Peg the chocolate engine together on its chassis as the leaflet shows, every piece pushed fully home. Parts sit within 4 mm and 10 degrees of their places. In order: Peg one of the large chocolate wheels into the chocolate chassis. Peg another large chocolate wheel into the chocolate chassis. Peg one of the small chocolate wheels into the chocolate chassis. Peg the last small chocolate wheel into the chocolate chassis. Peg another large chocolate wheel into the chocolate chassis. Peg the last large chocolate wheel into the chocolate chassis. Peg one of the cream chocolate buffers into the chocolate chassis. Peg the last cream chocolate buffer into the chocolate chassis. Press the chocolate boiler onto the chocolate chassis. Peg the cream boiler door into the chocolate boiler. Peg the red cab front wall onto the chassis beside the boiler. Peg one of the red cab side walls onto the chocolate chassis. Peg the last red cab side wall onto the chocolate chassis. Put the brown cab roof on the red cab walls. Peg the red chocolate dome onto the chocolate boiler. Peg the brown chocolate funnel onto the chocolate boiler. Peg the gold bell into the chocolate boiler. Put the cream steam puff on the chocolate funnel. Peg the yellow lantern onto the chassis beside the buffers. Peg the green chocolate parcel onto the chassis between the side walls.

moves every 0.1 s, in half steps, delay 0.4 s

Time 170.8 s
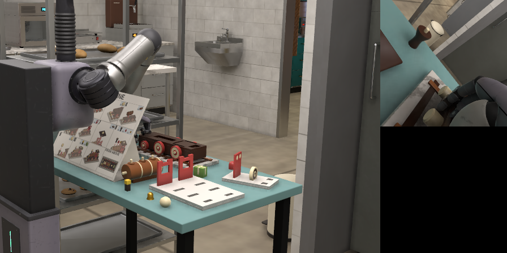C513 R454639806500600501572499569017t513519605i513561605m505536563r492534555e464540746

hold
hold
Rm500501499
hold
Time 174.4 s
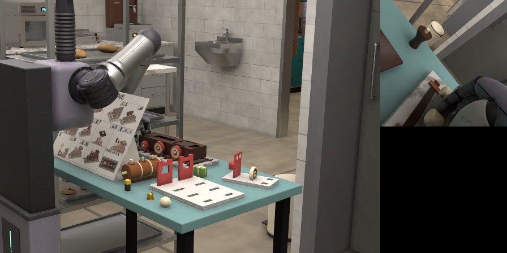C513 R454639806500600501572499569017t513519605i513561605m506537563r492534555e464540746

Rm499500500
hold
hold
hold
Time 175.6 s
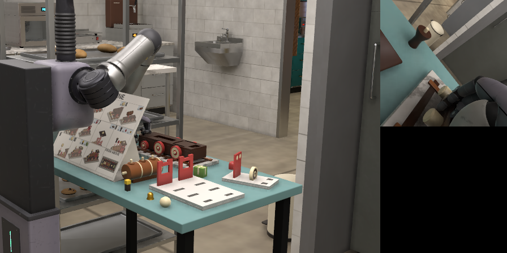C513 R454639806500600501572499569017t513519605i513561605m505536563r492534555e464540746

R497428496501482504500t500487500i500513500
R501408494503462505500t500480500i500519500m500500501
R505404487506444507500
R506410478506428511500
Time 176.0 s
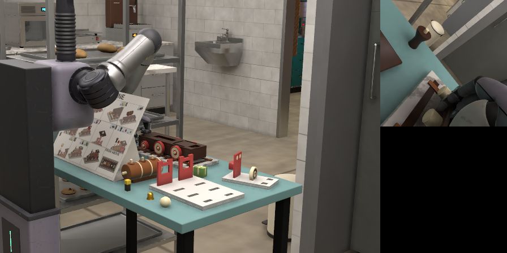C513 R454637806500600501572499569018t513518605i513561606m505536562r492534555e464538745

R506422470507420513500
R507432466505420513500e528458406
R507446466504428511500e521470422
R506458470504438509500e545504430
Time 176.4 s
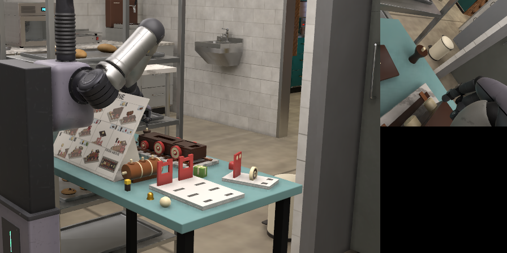C513 R454623805495600503552500586046t513499605i513580606m505536563r492534555e469529733

R505466474504444509500
R507472466502440510500
R513474452498432511500
R516476438497422513500
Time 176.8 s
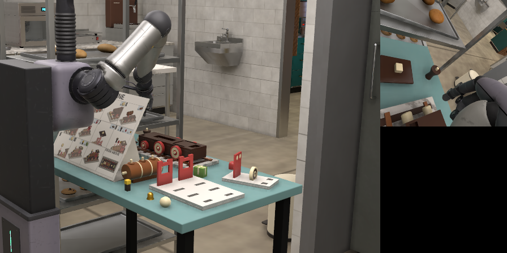C513 R455614799488599501513501599048t513498605i513580606m505536563r492534555e474524719

R516478429497416513500
R516482421497414513500
R517488413495418513500
R514492428496436511500
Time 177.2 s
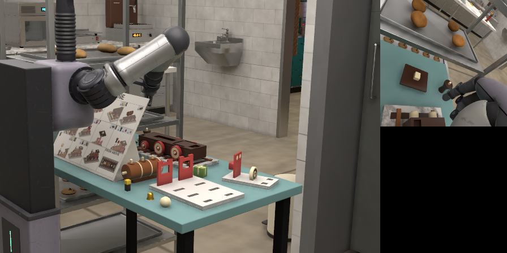C513 R457609793483598495479501598048t513498605i513580606m505536563r492534555e491541705

R507496454497460507500
hold
hold
hold
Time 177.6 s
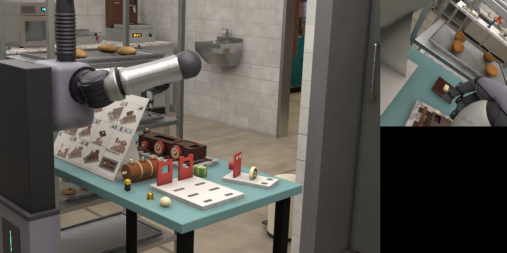C513 R459607779480597485440500580048t513498605i513580606m505536563r492534555e497555697

hold
hold
hold
hold
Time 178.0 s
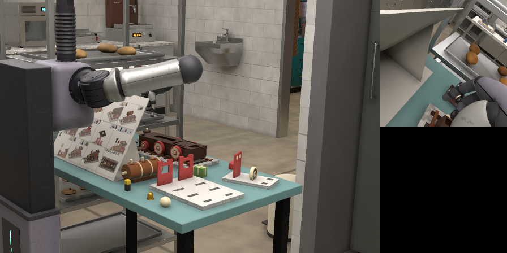C513 R460607777480597483434499575048t513498605i513580606m505536563r492534555e498556696

R496500503
hold
hold
R496500501
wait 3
B499498500
B494489499
B487475499
B482463498
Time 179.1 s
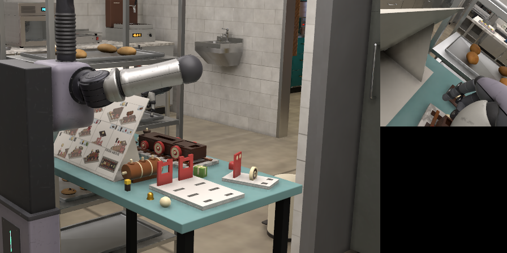C513 R460607777480597483434500575048t513498605i513580606m505536563r492534555e497556696

B479457498
B479459498
B484469498
B491483499
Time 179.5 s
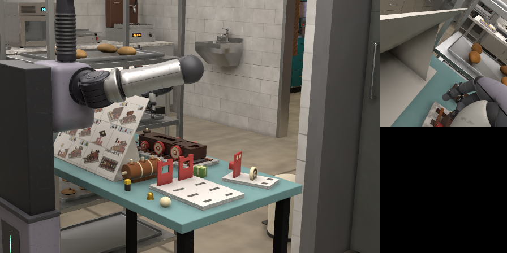C513 R462607767480597483434500575048t513498605i513580606m505536563r492534555e500556686

hold
hold
hold
hold
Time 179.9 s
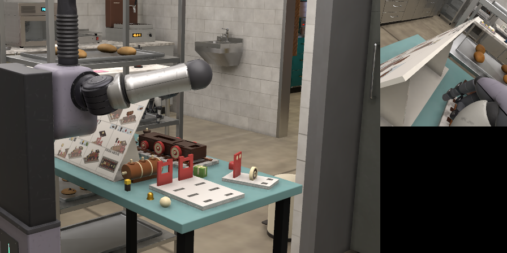C513 R467607749480597484434499575048t513498605i513580606m505536563r492534555e504556670

hold
R498498498
hold
hold
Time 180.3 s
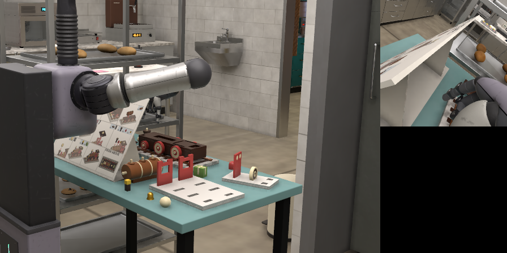C513 R466607751480597483434500575048t513498605i513580606m505536563r492534555e503556670

hold
hold
R506520462
R517542425
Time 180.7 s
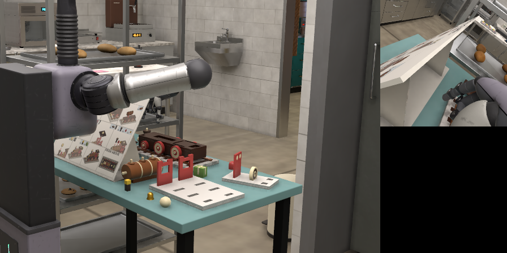C513 R466607751480597483434500575048t513498605i513580606m505536563r492534555e504556670

R524564387
R522574369500498500500
R507576376
R491572396
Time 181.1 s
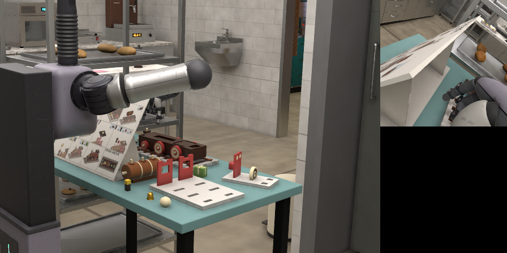C513 R467610747480597483434500575048t513498605i513580606m505536563r492534555e504557666

R476558432
R467544460
R472526483
hold
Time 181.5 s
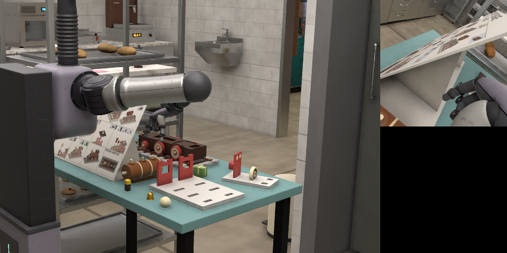C513 R470622727480597484434499575048t513498605i513580606m505536563r492534555e501564647

hold
hold
R498500500
hold
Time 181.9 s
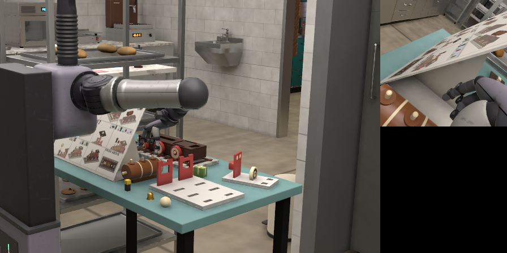C513 R466627722480597483434500575048t513498605i513580606m505536563r492534555e500566643

hold
Rt500499500i500502500m500500503r500500501
Rt500497500i502505500m500502517r500499511
Rt500494499i504507499m499519535r499506532
Rt500493499i504506499m498547537r497537544
Rm499545523r498552534
Rm500533506r499544514
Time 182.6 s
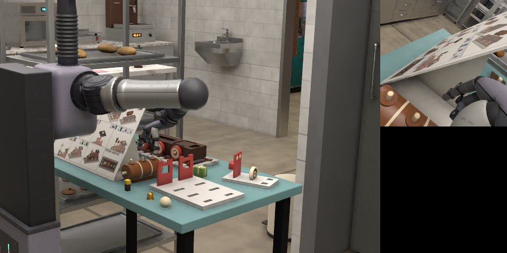C513 R466628722480597483434500575050t513496605i513583605m505536569r492533559e500566643

Rm500515500r500523501
Rr500511498
hold
R498504500t500508501i500496501m500496500r500499499
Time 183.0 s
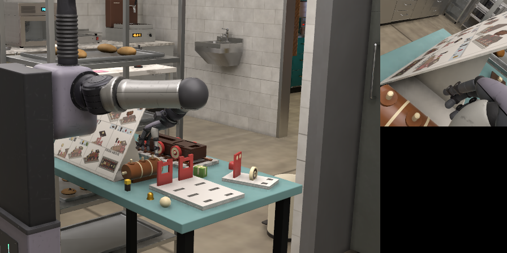C513 R466628722480597483434500575080t513490603i517589604m503582606r489579604e500566643

R495524497r500496499
R490548492i500494501m500496500r500496500e502520500
R487568486i500496500m500496500r500496500e502526502
R485576485t500505501i500497501m500499500r500495500e503526505
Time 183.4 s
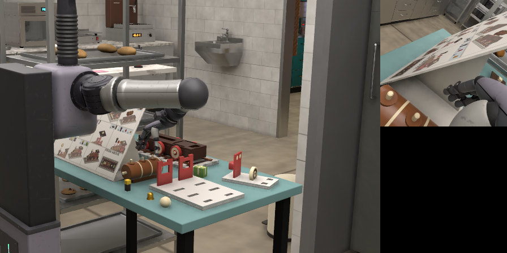C513 R466628722480597483434500575080t513491604i517588605m503588605r489588602e500566643

R485562489t500502500i500498500m500498500r500497500e503522505
R488544492t500505501m500499500r500497500
Rt500511501i500494501m500497500
R496510499t500501500i500501500m500500499r500499500
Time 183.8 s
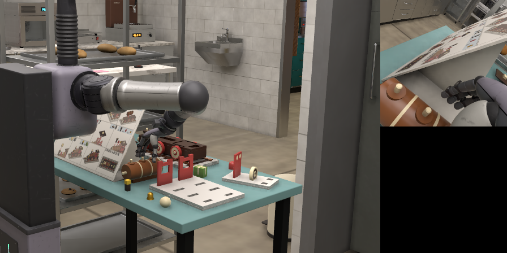C513 R464638720480596483434500575070t513499605i517582606m503583605r489581602e501569644

Rt500505500i500498500m500498500
Rt500508499i500496500m500497500r500497500
Rt500516499i500491500m500495500
Rt501516498i500491500m500495500r500496500
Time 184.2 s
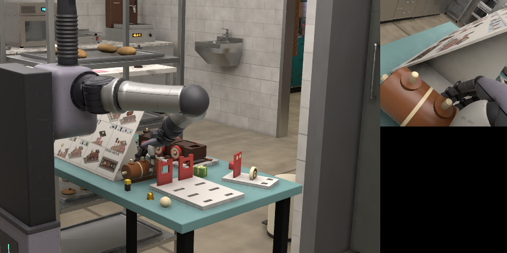C513 R463642719480597483434500575062t513505605i517579606m503581605r489580602e501571644

Rt501517497i500488499m500492500r500495500
Ri500486499m500492500r500494500
Rt501517497i500485499r500497500
Rt501518496i500487499r500497500
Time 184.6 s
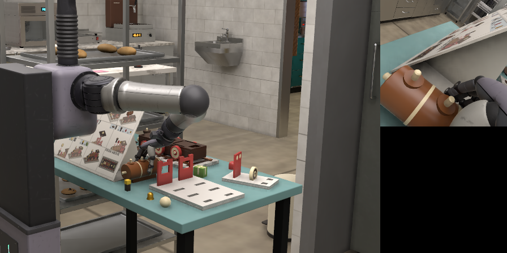C513 R463643719480597483434500575052t513512605i517576606m503577605r490577602e501571644

Rt501519496
hold
hold
hold
hold
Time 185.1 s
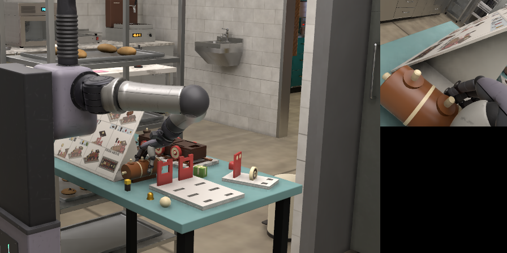C513 R463643719480597483434500575050t513511604i517573605m503574605r489574602e501571644

hold
R500496502
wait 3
R498488500
R498478502
R509464514
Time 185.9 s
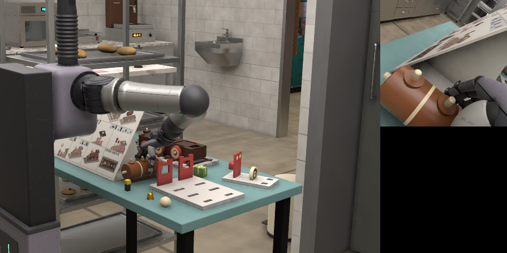C513 R463643719480597483434500575050t513511604i517574605m503574605r489574602e501571644

R523454530500502500500
R544438554500520500500
R560424575500540500500
R566416584500562500500
R561414587500576500500e499466506
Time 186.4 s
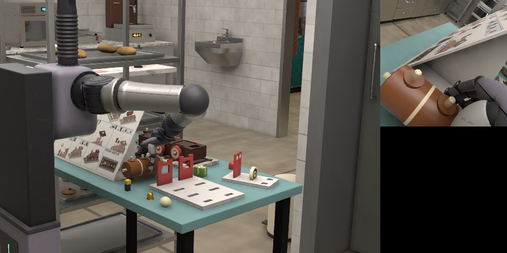C513 R464639720480597483434500575050t513511604i517574605m503574605r489574602e501570645

R552418585502584498500e497460507
R542422583502586498500
R532426583502586498500
R522428585504586499500
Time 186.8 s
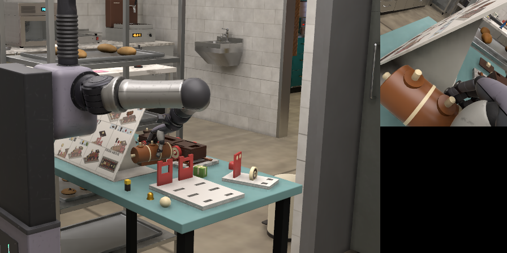C513 R473628731477597487452500588050t513511604i517574605m503574605r489574602e501564647

R513436591504588499500e491420565
R507448601504588497500
R499466615502588498500
R492486628502586498500
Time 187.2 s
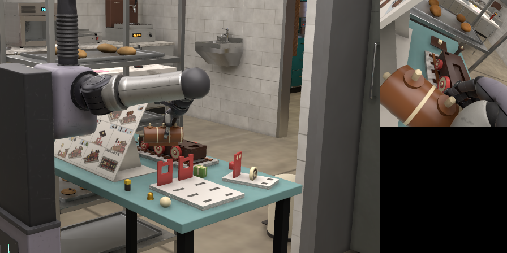C513 R481615747475597500503501600050t513511604i517574605m503574605r489574602e501555651

R483508644504574497500
R474530652504560497500e464502683
R473548634504538497500
R476560603
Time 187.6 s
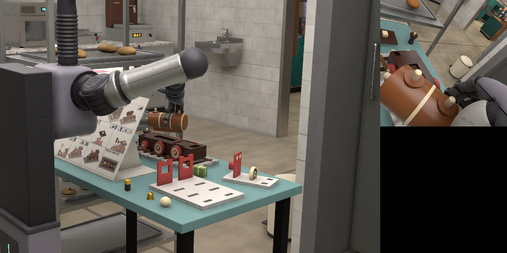C513 R482609764479597511549501587050t513511604i517574605m503574605r489574602e499543669

R484562562
R492556528
R496538509
R498520500
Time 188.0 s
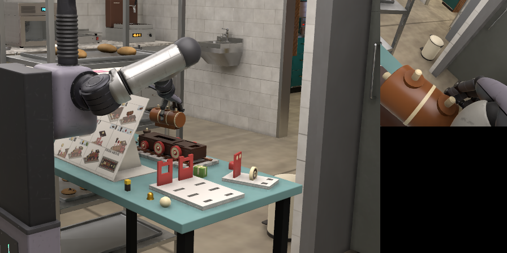C513 R480614784483597517570500572050t513511604i517574605m503574605r489574602e494544695

hold
Rt502519497m500495499
hold
hold
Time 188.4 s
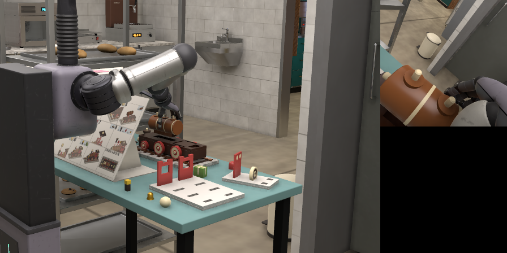C513 R479622790484597518571499570050t513511604i517574605m503574605r489574602e493549700

hold
hold
hold
R498498498
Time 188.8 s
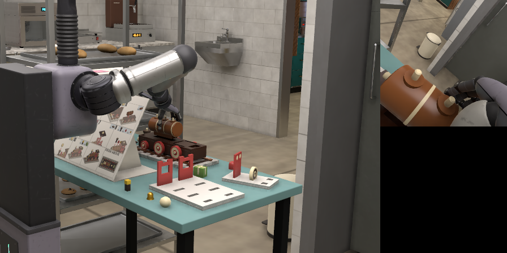C513 R479623789484597518571499570050t513511604i517573605m503574605r489574602e493549701

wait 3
R496500499500500502500
R494504499501498504500
hold
R496504499
R498502498
R498504498
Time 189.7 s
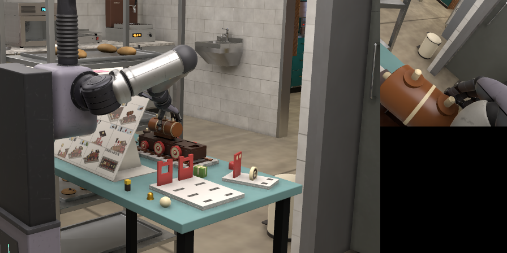C513 R478624789483597518571499571050t513511604i517573605m503574605r489574602e494549700

R498506498
R498508500t500519497i499488500r501498500
R498506500
hold
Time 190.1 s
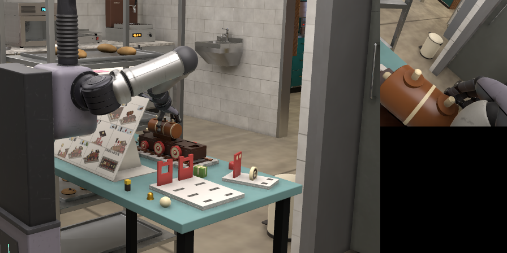C513 R478625789482597518570500571050t513511604i517573605m503574605r489574602e494550700

R498506498
R498506498500500500500
hold
hold
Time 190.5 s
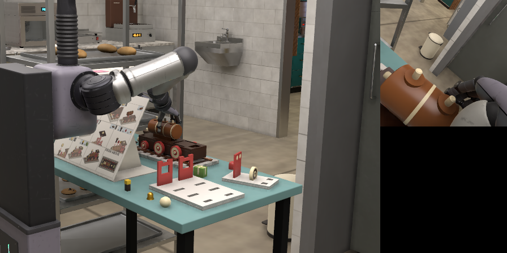C513 R478625789482597518570500571050t513511604i517574606m503574605r490574602e494550701

hold
hold
R498498500
R498494500
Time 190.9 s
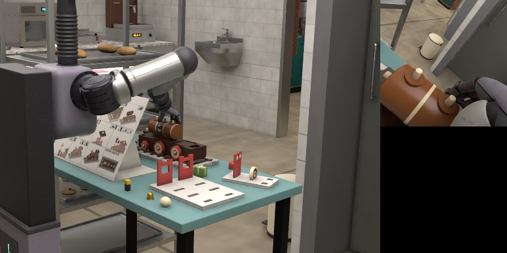C513 R478625789482597518570500571049t513512604i517574606m503574605r490574602e494550701

R498490500
R498488500
hold
hold
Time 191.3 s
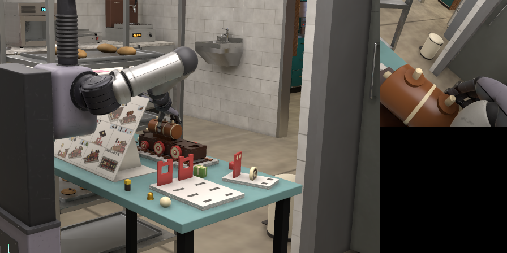C513 R478625789482597518570500571050t513511604i517574606m503574605r490574602e494550701

hold
hold
hold
hold
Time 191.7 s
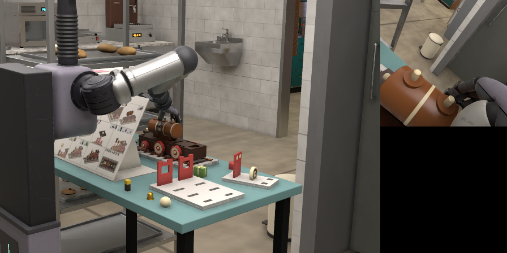C513 R478624789482597518570500571050t513511604i517574606m503574605r490574602e494550700

hold
hold
hold
hold
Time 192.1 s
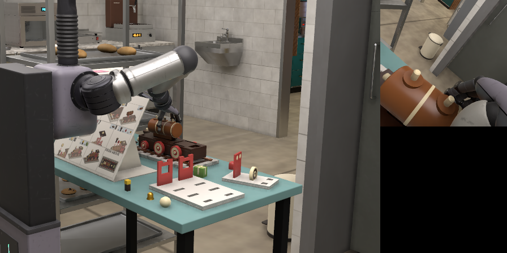C513 R478624789482597518570500571050t513511604i517574606m503574605r490574602e494550700

hold
hold
hold
hold
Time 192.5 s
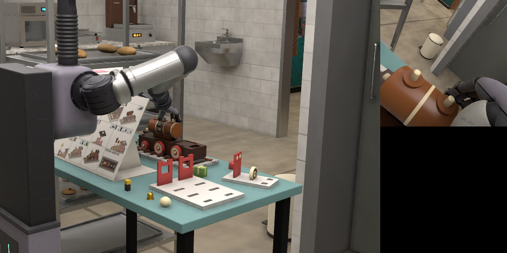C513 R478624789482597518570500571050t513511604i517574606m503574605r490574602e494550700

hold
hold
R496498499504500501500
R496498499507500503500
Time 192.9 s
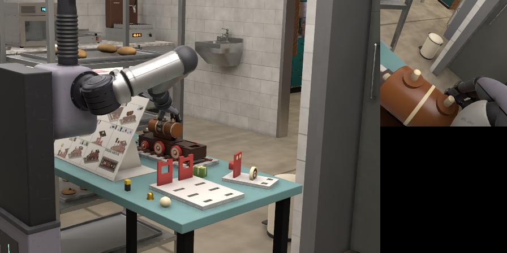C513 R478624789482597518570500571050t513511604i517574606m503574605r490574602e494550700

hold
R498498498
R498500500
R498504500
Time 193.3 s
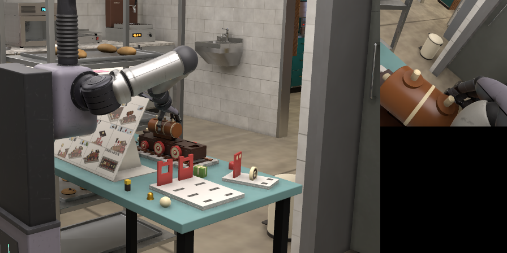C513 R478624789481596520570499571050t513511604i517574606m503574605r490574602e494550700

R498508500t500519497i501487499m501495499r499498500
R498510498
hold
hold
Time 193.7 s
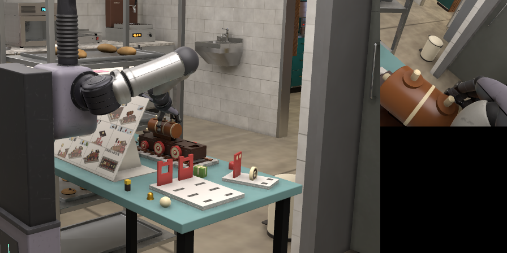C513 R478624790481596521570499571050t513511604i517574606m503574605r490574602e494551700

hold
hold
hold
hold
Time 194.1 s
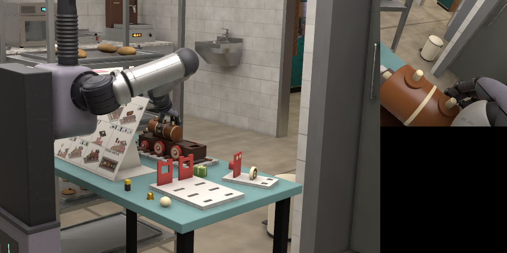C513 R478626789481596521570499571050t512511604i518573605m504574605r489574602e495551700

hold
hold
hold
hold
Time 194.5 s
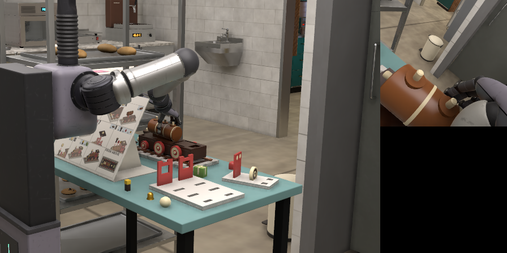C513 R478626789481596521570499571050t512511604i518573605m504574605r489574602e495551700

hold
Rt502520497
hold
hold
